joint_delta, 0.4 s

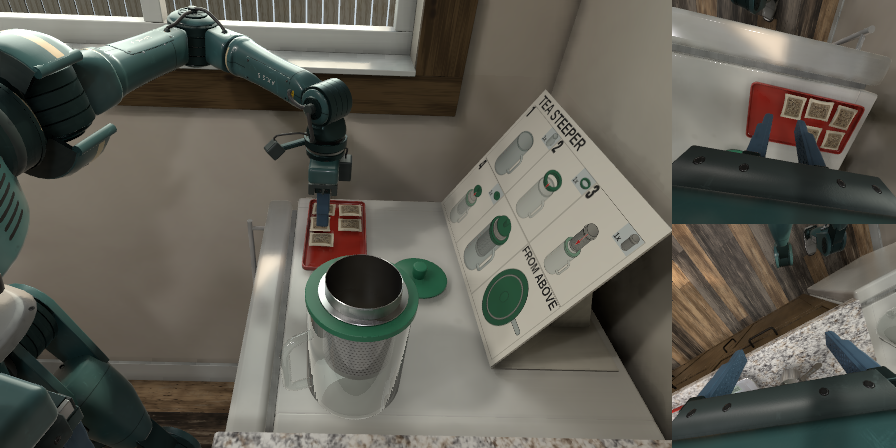R joints 114 51 -92 118 -69 97 -112, 370 -190 250, 0 0 -100, 0 100 0, 110. L joints 103 87 -110 111 -91 83 -142, 366 433 83, 0 -1 -100, -25 97 -1, 32. Torso joints 401. Base. Camera 570 -236 592, -21 77 -61, 96 29 4

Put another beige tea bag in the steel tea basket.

L469520484491476454481500 B500500500
